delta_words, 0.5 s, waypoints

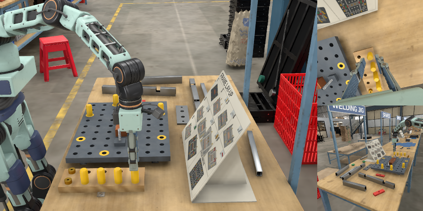R -85 598 906, 0 100 0, 0 0 -100, 37. Base. Camera 1523, -1 42 91, 100 2 0

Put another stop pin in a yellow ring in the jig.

R down 35 away 1 B500500500
